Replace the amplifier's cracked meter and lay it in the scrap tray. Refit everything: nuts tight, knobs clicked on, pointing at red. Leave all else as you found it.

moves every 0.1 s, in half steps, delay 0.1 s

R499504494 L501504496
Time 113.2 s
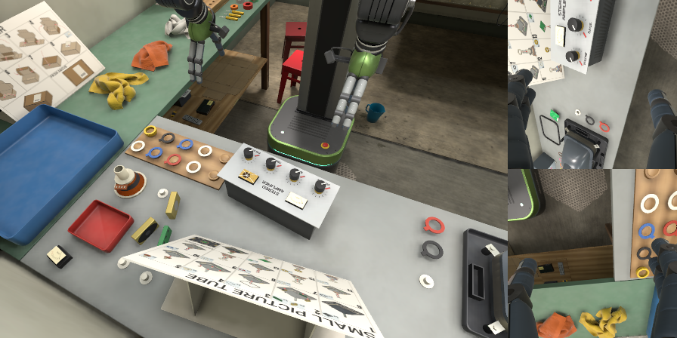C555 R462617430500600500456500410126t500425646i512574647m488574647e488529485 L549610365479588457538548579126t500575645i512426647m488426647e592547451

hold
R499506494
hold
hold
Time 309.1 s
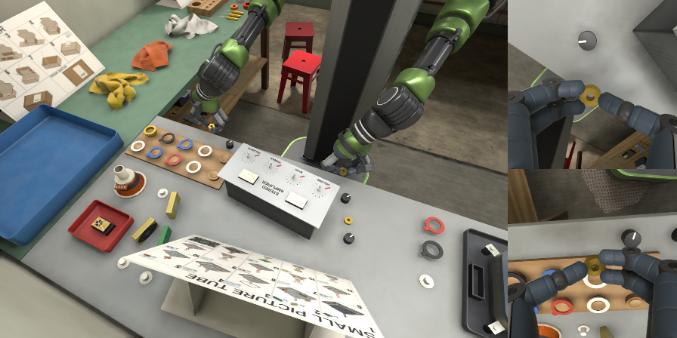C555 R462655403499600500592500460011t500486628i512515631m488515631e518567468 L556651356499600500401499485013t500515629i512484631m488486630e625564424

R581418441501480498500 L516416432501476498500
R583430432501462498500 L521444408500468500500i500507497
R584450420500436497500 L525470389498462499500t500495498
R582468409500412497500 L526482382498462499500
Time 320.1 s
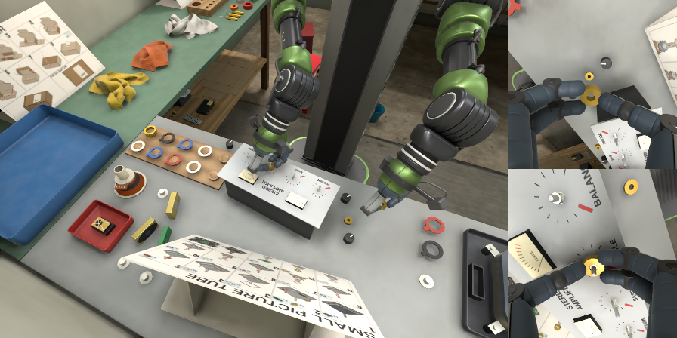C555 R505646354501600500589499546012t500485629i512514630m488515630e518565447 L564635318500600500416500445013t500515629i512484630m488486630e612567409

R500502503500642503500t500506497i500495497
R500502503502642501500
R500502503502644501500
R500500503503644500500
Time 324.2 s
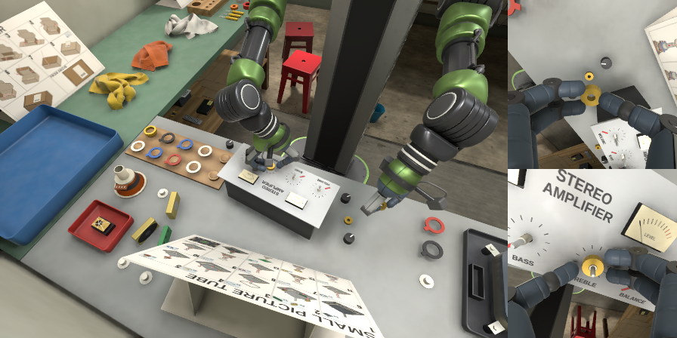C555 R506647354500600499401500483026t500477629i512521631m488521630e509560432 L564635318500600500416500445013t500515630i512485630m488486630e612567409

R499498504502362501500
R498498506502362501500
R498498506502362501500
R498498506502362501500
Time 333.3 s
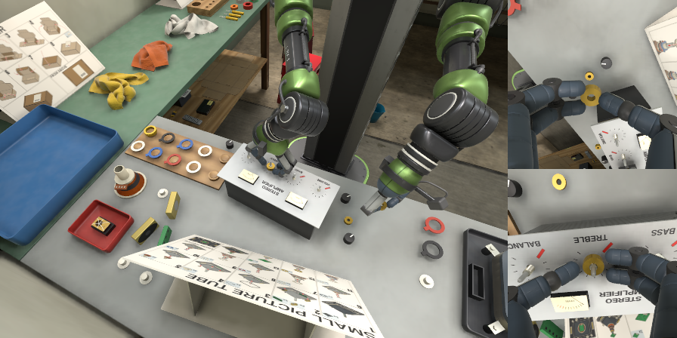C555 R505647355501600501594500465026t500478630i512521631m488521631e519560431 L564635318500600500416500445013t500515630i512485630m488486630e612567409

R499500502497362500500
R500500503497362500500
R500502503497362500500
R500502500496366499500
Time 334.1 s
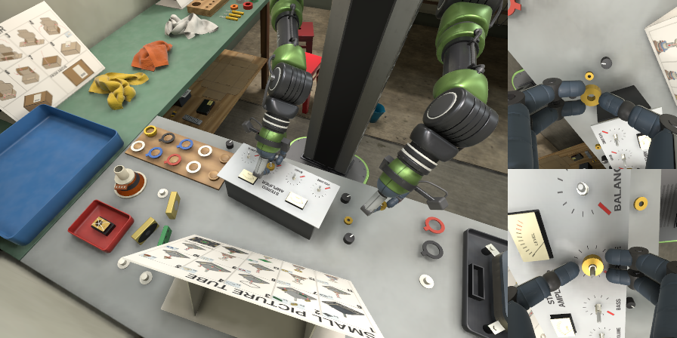C555 R506647354499600501545500589026t500478630i512521631m488521631e517566454 L564635318500600500416500445013t500515630i512485630m488486630e612567409

hold
R499500502498498499500
hold
hold
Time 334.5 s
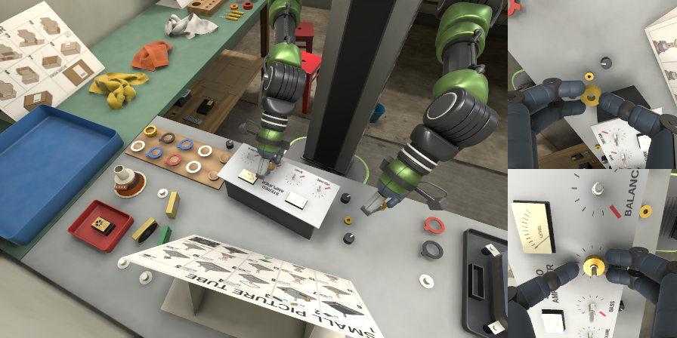C555 R505647354500600500541500591026t500478630i512521631m488521631e517566455 L564635318500600500416500445013t500515630i512485630m488486630e612567409

R500502503500502500500t500502500i500498500m500498500
R500502503500504500500t500505500i500495500m500495500
R500502503500506500500t500505500i500495500m500495500
R500500503500506500500t500505500i500495500m500495500
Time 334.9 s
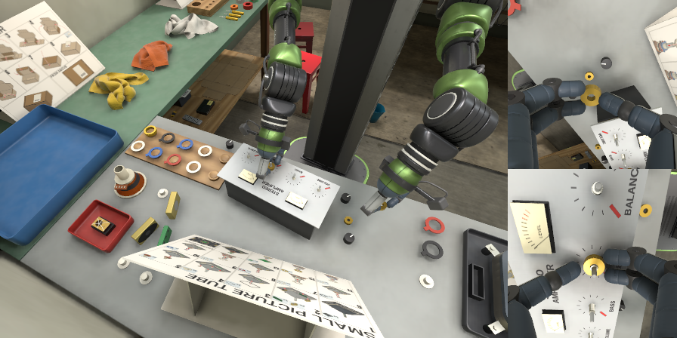C555 R506647354500600500543500591019t500481630i512517631m488517631e517566455 L564635318500600500416500445013t500515630i512485630m488486630e612567409

R499500504500506500500t500505500i500495500m500495500
R500500503500510500500t500505500i500495500m500495500
R498502503500528500500t500500499i500497500m500499500
R498502503500552500500t500504497i500497498m500497498
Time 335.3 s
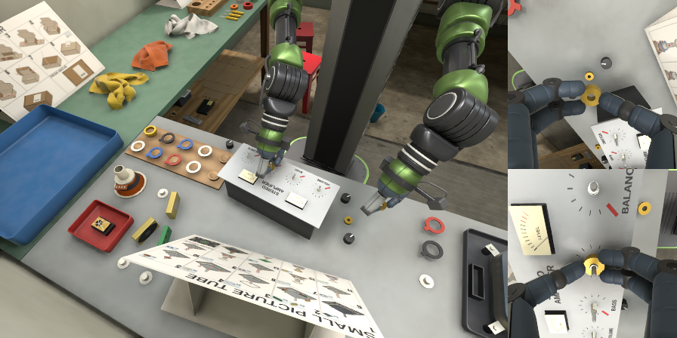C555 R506647354500600500549500587013t500484630i512514632m488514632e517566454 L564635318500600500416500445013t500515630i512485630m488486630e612567409

R499502504500586500500t500507495i500495496m500495496
R500502503500614500500t500510495i500494496m500493496
R499500502500634500500t500509495
R499500502499640502500
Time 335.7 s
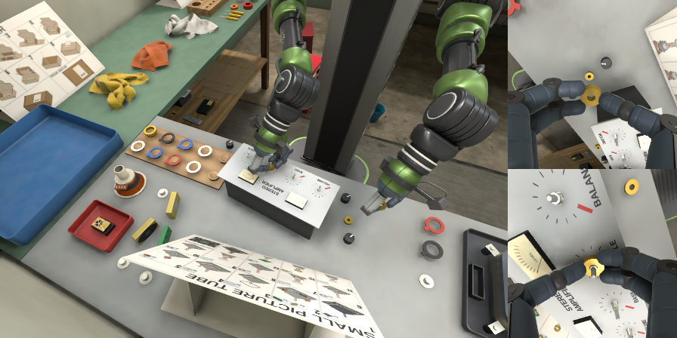C555 R505647354501600500589499546011t500485629i512513631m488514631e518565447 L564635318500600500416500445013t500515630i512485630m488486630e612567409

R500500503499642502500m500493496
R500500503502642501500t500508496
R500500503502642501500
R500500503503642500500
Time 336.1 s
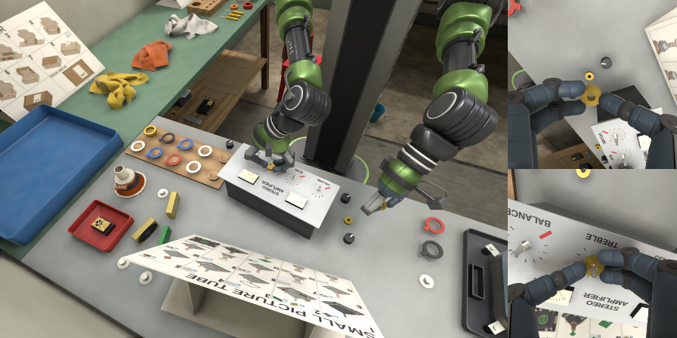C555 R506647355500600499594499466011t500486628i512514631m488514631e519560432 L564635318500600500416500445013t500515630i512485630m488486630e612567409

R500500503503642500500
R500498503501644498500
R500498503501644498500
R500498503501644498500
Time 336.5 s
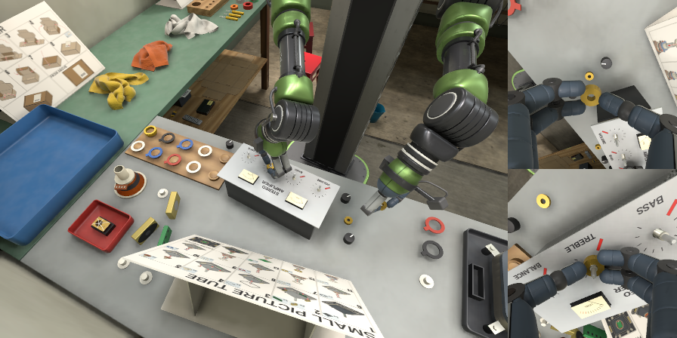C555 R506647355500600499538499407011t500485628i512513630m488514631e516554419 L564635318500600500416500445013t500515630i512485630m488486630e612567409

R500498503501642498500
R500498503501642498500
R499498502500642497500
R499498502500644497500
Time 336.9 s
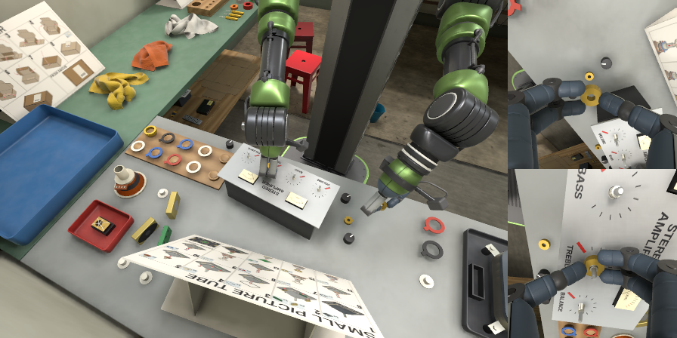C555 R506647355499600500458500409011t500486628i512513630m488515631e510553417 L565635318500600500416500445013t500515630i512485630m488486630e612567409

R499500502498644496500
R499500502498644496500t500507497m500491495
R498502503497644498500t500504499i500496497m500492495
R496504505498644499500t500506498m500492496
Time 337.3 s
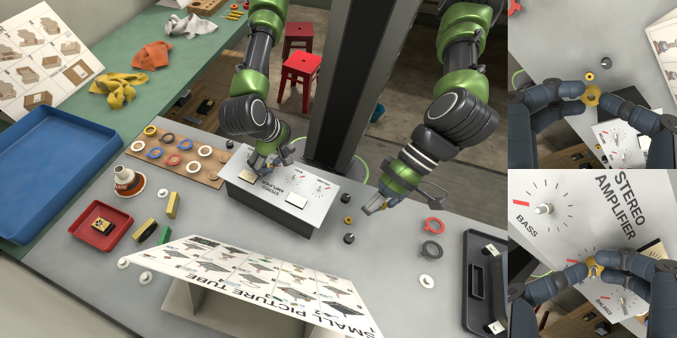C555 R506646354499600500405499469008t500488626i512510629m488516631e508558428 L565635318500600500416500445013t500515630i512485630m488486630e612567409

R498506506498646499500
R498506506498646499500i500499499m500490495
R498506509498646499500
R498504509497642498500t500506498i500502501m500488494
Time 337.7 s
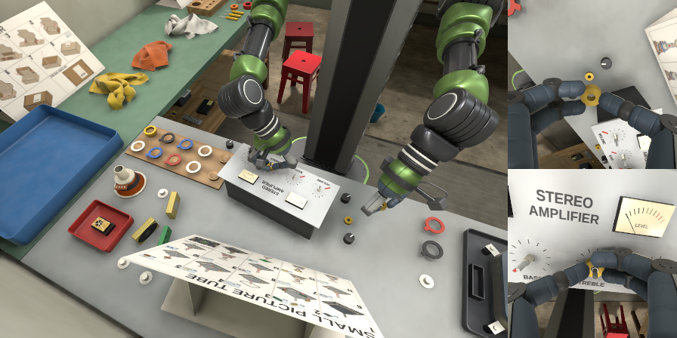C555 R506646353499600501414498550006t500489626i512507627m488517631e512564443 L564635318500600500416500445013t500515630i512485630m488486630e612567409

R498506509496634499500
R500506507497626500500i500499500m500489495
R498506503497598500500
R496508502497560500500
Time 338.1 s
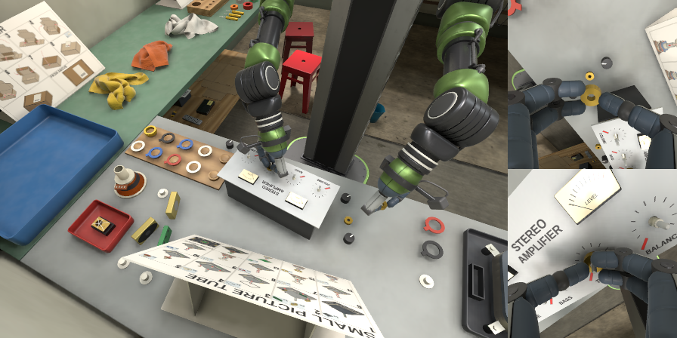C555 R507646354500600502470499595003t500489627i512507627m488511630e515566454 L565635318500600500416500445013t500515630i512485630m488486630e612567409

Rt500507497i500499500m500494497
R492506504497508500500
hold
hold
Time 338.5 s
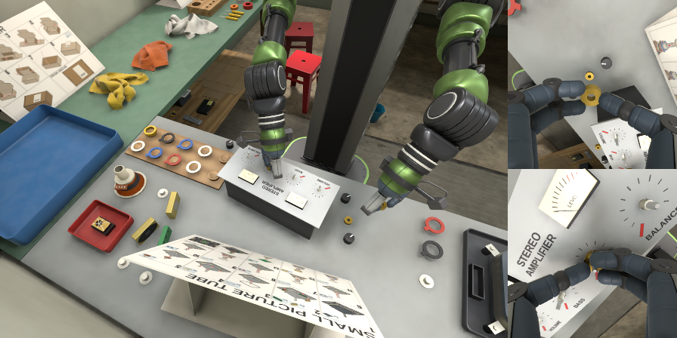C555 R507646354501600500481500598003t500489627i512506627m488512630e516566455 L565635318500600500416500445013t500515630i512485630m488486630e612567409

R493506502499502502500t500505498m500495498
Rt500502499m500498499
Rt500499500i500501500m500501500
R492504504500498500500t500497500i500502500m500502500
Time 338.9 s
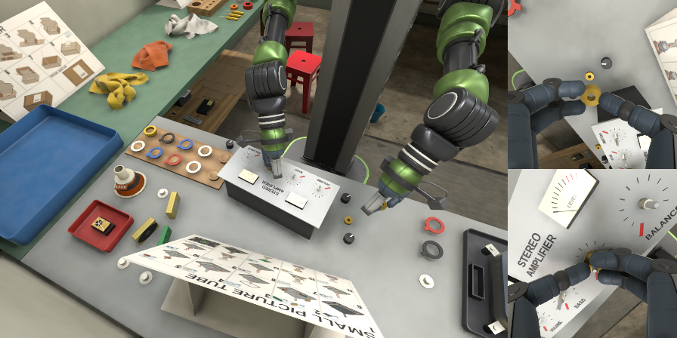C555 R507646354500600500482500598003t500489627i512506627m488512630e516566455 L565635318500600500416500445013t500515630i512485630m488486630e612567409

R492484504t500496500i500504500m500504500
R495460506500494500500t500495501i500506501m500505500
R500438520498474499500t500487501i500516502m500512500
R503436540500448500500t500487502i500516503m500511501
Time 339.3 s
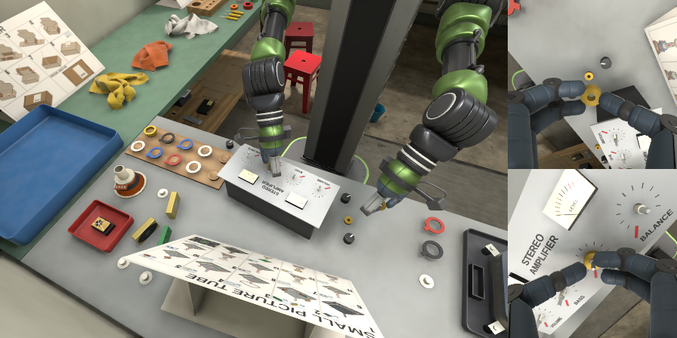C555 R506641355500600500477500597017t500482627i512513628m488519630e516566457 L564635318500600500416500445013t500515630i512485630m488486630e612567409

R504456565500416500500i500513502
R504480578500392500500
R504498588500378500500t500498501 Lt500494497i500507496m500503499
R504504588498372499500m500501500
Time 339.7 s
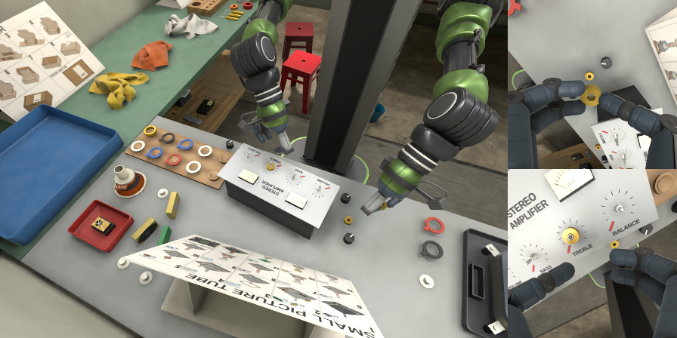C555 R507635366499600500429499571036t500473629i512526630m488526631e517567463 L565635318500600500416500445013t500515630i512484630m488486630e612567409

R506506586493370502500
R504506578486370505500i500501501
R504506558480370510500
R504504535476372515500
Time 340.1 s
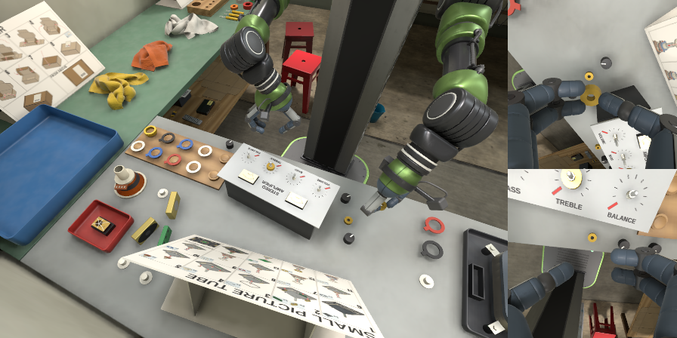C555 R507636379498600492400498503037t500472630i512527631m488527631e518567467 L564635318500600500416500445013t500515629i512484630m488486631e612567409

R501504516477372520500
R500502507482374524500
R499502504488374526500
R500502503491376528500
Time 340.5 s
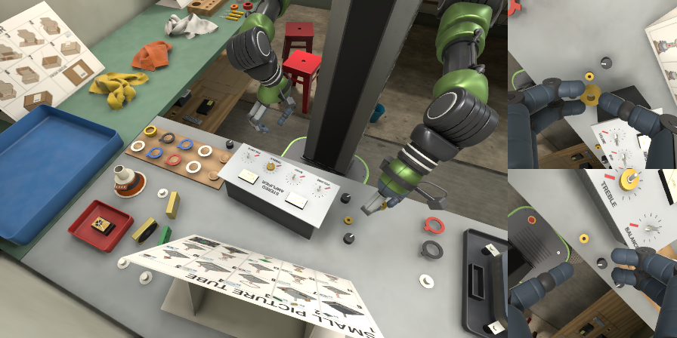C555 R507636381496597477425482436038t500472630i512527631m488527631e518567467 L564635318500600500416500445013t500515629i512484630m488486631e612567409

R500502503495376531500
R502502504498376533500
R500502503502376534500
R500502503508378533500
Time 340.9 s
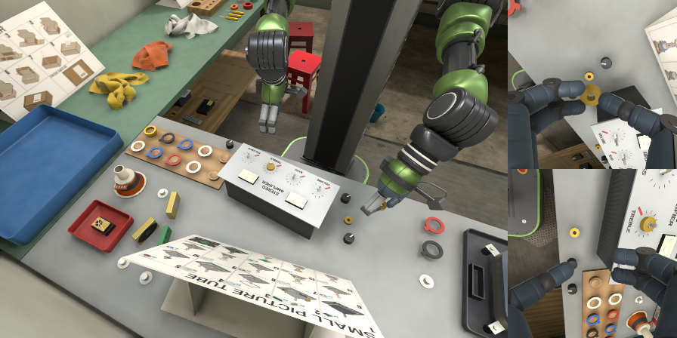C555 R508636380497596473491472404038t500472630i512527631m488527631e518567466 L564635318500600500416500445013t500515629i512484630m488486631e612567409

R500502503511378533500
R500500503515376531500
R500500503517376528500
R499504502519376524500
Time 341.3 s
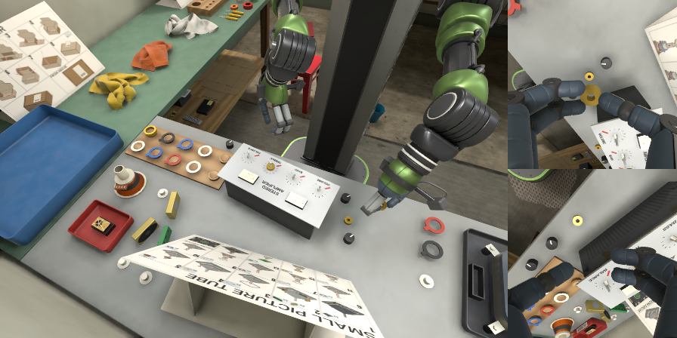C555 R508636380498597478561484423038t500472630i512527631m488527631e518567467 L564635318500600500416500445013t500515629i512484630m488486631e612567409

R499526502524380518500
R499554502528390513500
R499590502528424506500
R498618499524458501500
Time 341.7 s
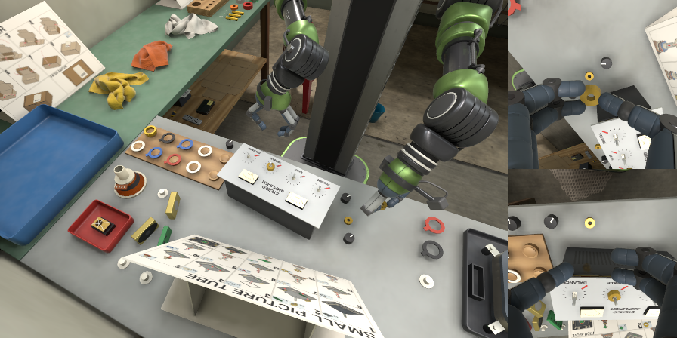C555 R508643380500600493597498474038t500472630i512527631m488527631e518567465 L564635318500600500416500445013t500515629i512484630m488486631e612567409

R499632502516486499500
R499630502 Lm500504498
R499606504
R499578504500500500500
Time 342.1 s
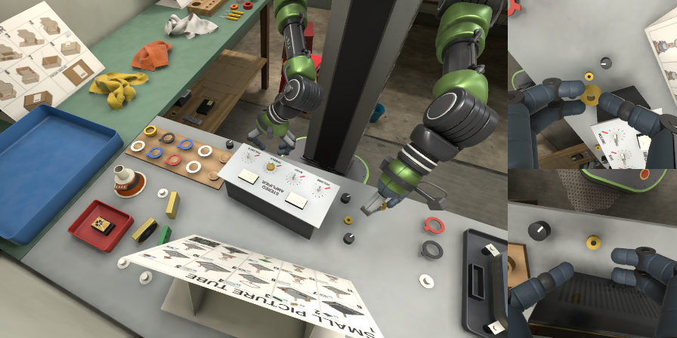C555 R508665380500600500598500480038t500472630i512527631m488527631e519566453 L564635318500600500416500445013t500515629i512484630m488486631e612567409

R501544506
hold
R500506503
hold
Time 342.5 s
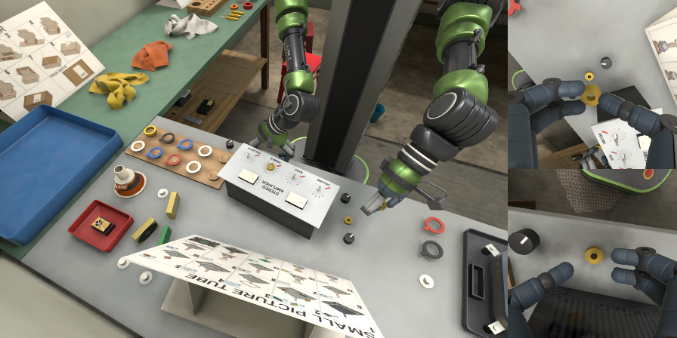C555 R508670380500600500598500480038t500472630i512527631m488527631e519565449 L564635318500600500416500445013t500515629i512484630m488486631e612567409

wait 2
R500514503t500505500i500495500m500495500
R500526503
R500534503t500505500i500495500m500495500
R500532503t500505500i500495500m500495500
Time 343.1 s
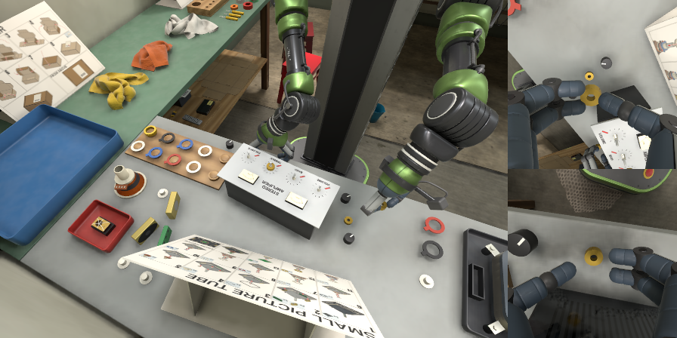C555 R508673380500600500598500480030t500476630i512523631m488523631e519565446 L564635318500600500416500445013t500515629i512484630m488486631e612567409

R499522502t500505500i500495500m500495500
Rt500505500i500495500m500495500
Rt500505500i500495500m500495500
R500502503t500505500i500495500m500495500
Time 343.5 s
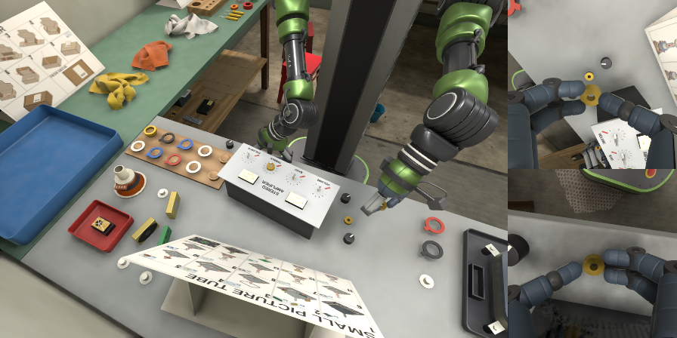C555 R508676380500600500598500480018t500482629i512517631m488517631e519564443 L564635318500600500416500445013t500515629i512484630m488486631e612567409

Rt500505500i500495500m500495500
Rt500499500i500500499m500495500
Rt500501499i500498498m500499499
R500500503t500504498i500496498m500498498
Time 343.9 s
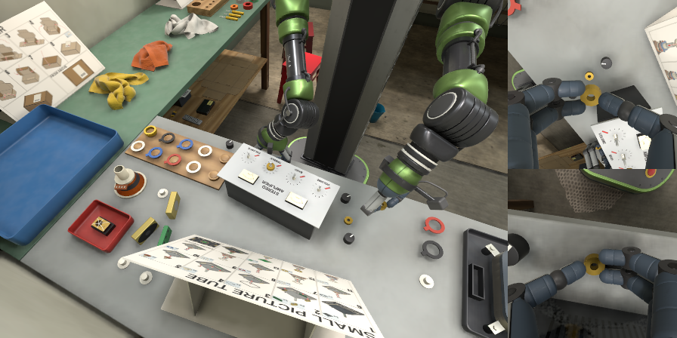C555 R508676380500600500598500480013t500484630i512515631m488513631e519564443 L564635318500600500416500445013t500515629i512484630m488486631e612567409

R499494504t500507496i500494497m500497497
R499486504t500506497i500495498
R499470502m500496498
R500454503
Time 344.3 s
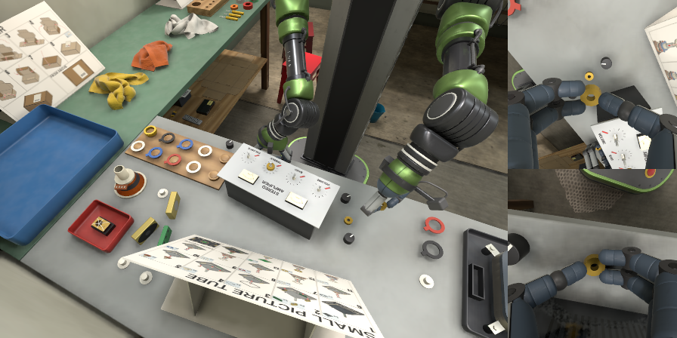C555 R508675380500600500598500480012t500486628i512515631m488514630e519564446 L564635318500600500416500445013t500515629i512484630m488486631e612567409

R500428503i500494497
R499404504
R498386503t500505498m500495497
R496378502500496500500
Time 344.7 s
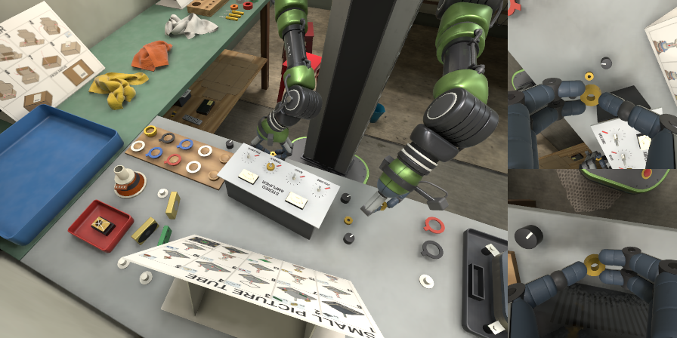C555 R508662380500600500598500480011t500486628i512515631m488514631e518566456 L564635318500600500416500445013t500515629i512484630m488486631e612567409

R490380493500480500500
R480388483500458500500
R465416469500430500500
R454448461500406500500
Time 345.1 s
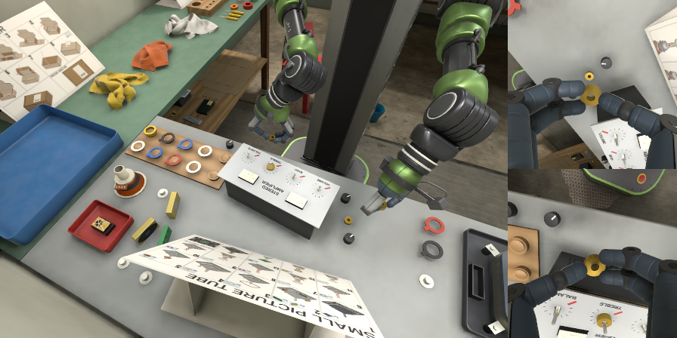C555 R506642378501600500600499494011t500486628i512515631m488514630e518567464 L564635318500600500416500445013t500515629i512484630m488486631e612567409

R447474453499392502500
R446488452499388502500
R446492452498392503500
R449494455497400500500 Lt500495498m500505497
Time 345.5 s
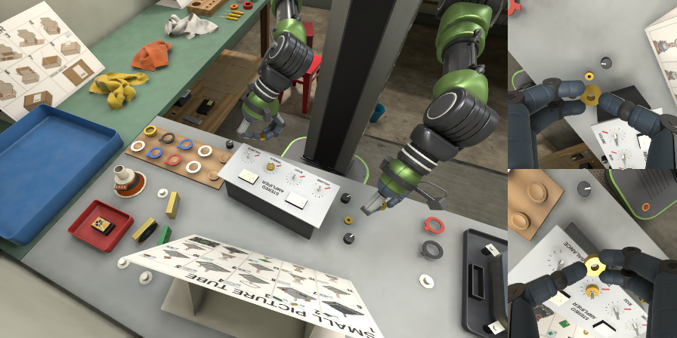C555 R498637371501600501585499553011t500486628i512515631m488514630e518567466 L564635318500600500416500445013t500515629i512484630m488486631e612567409

R459496462497418500500
R469498472497438500500
R482500487496464502500 Lt500497499i500506497m500503498
R491500496
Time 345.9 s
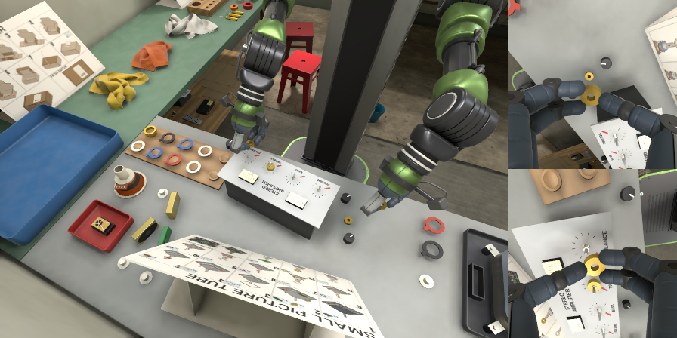C555 R491636364500600501552499585011t500486628i512515631m488514630e517567464 L564635318500600500416500445013t500515629i512484630m488486631e612567409

hold
hold
hold
R499520502
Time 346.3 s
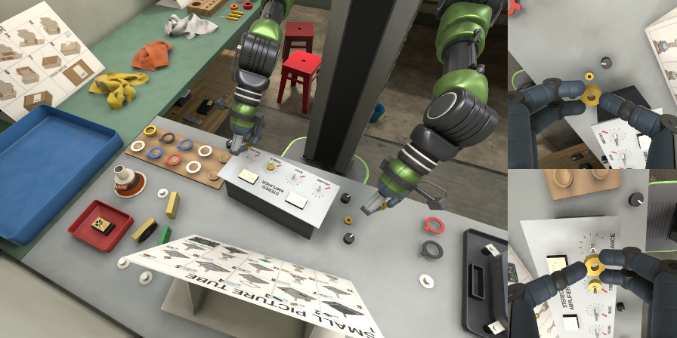C555 R491636363500600500549500587011t500486628i512515631m488514630e517567464 L564635318500600500416500445013t500516630i512485630m488486630e612567409

R499538502
R499550502
R499546502
R500538503
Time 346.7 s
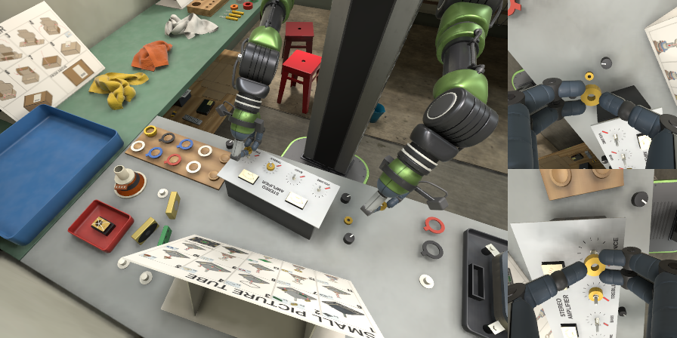C555 R491643363500600500549500587011t500486628i512515631m488514630e517567463 L564635318500600500416500445013t500516630i512485630m488486630e612567409

R500528503500506500500
R500518503501536498500
R498508503501572498500
R498504503500604500500
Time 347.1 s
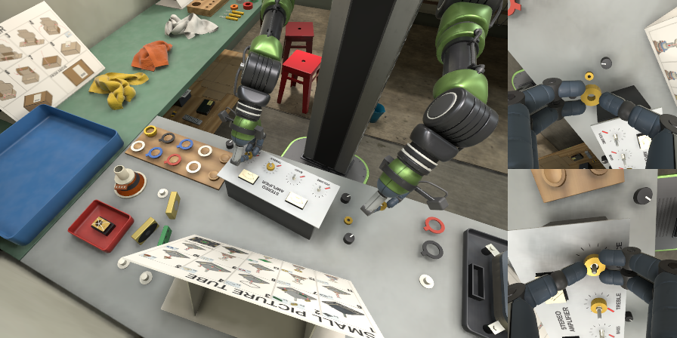C555 R491646363501600501563499578011t500486628i512515631m488514630e516566460 L564635318500600500416500445013t500516630i512485630m488486630e612567409

R498502503499624502500
R496502505499636502500
R496502505499642502500
R496502505502642501500
